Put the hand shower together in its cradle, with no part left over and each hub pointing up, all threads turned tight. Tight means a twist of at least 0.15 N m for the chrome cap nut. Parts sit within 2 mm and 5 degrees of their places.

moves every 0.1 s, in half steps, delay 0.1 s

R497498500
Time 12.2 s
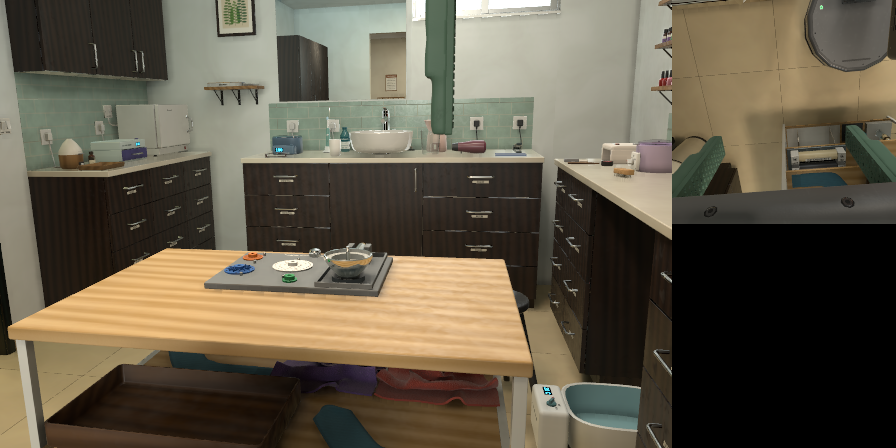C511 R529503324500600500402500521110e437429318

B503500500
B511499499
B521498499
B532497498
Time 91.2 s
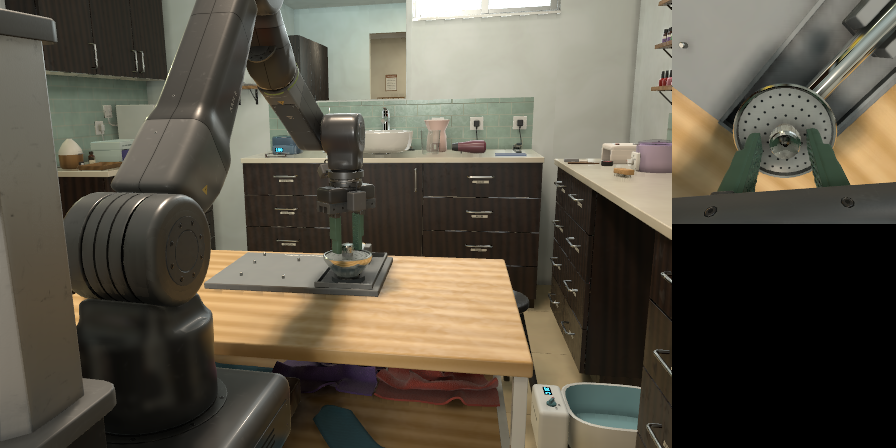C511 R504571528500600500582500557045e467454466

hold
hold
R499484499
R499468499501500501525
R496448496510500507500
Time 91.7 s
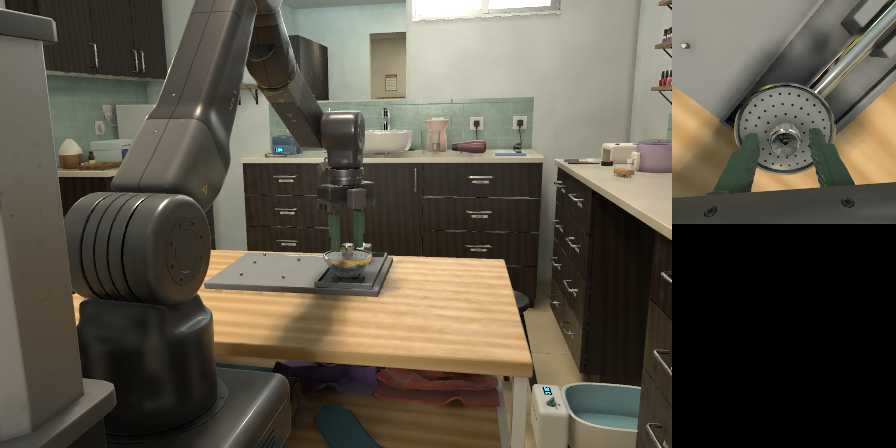C511 R504570528500600500582500557045e467454466

R490434490517500511500
R482432476524500516500
R475442463528500520500
R472448452532500521500
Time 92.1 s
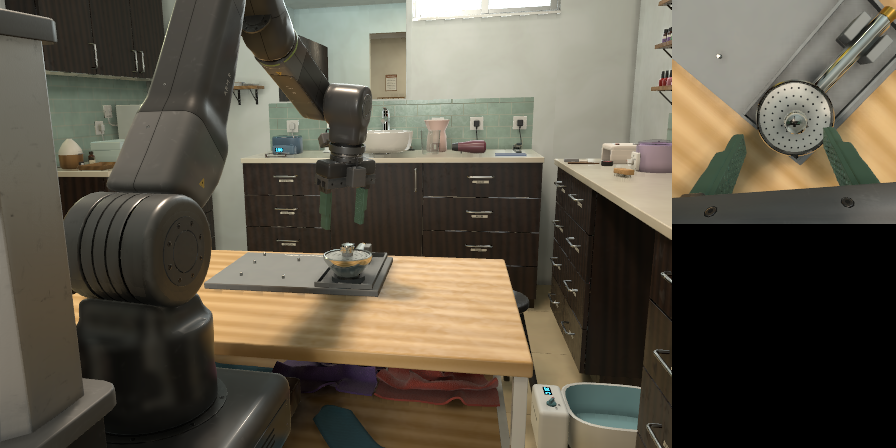C511 R501556525490599514582500557070e466445455

R468450447531500523500
R469454449528500520500
R473462456523500517500
R480472469513498510500
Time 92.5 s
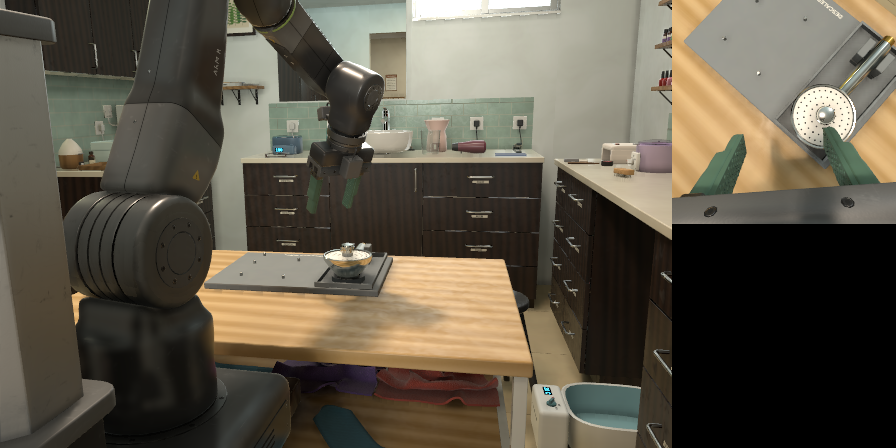C511 R494546514476590536583499556070e464436436

R489482480504498504500
R493492490501500501500
hold
hold
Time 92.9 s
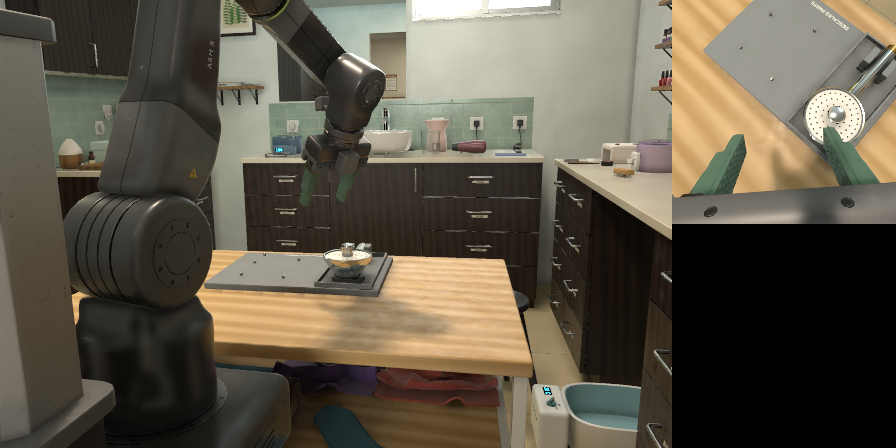C511 R492542511473588540582500557070e462433430

hold
hold
hold
hold
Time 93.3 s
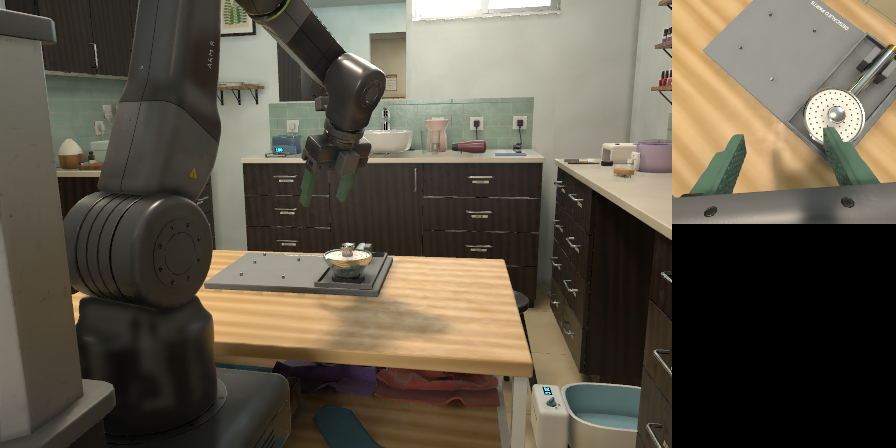C511 R492543511473588539582500557070e462433430

hold
hold
hold
hold
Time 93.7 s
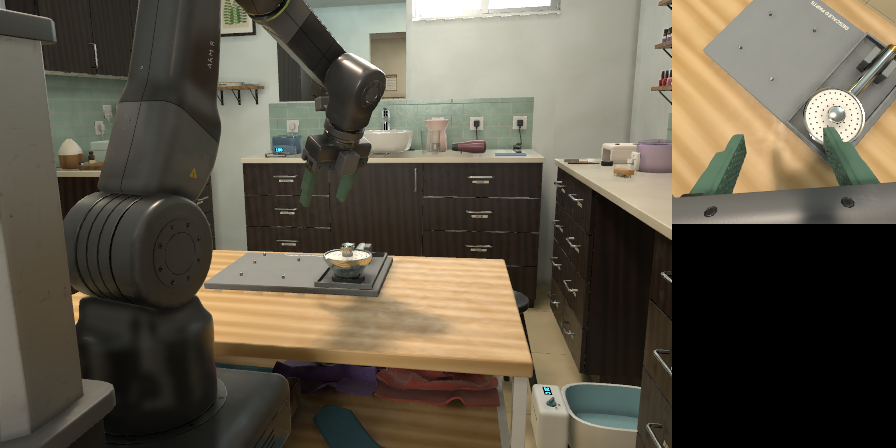C511 R492543511473588539582500557070e462433430

done
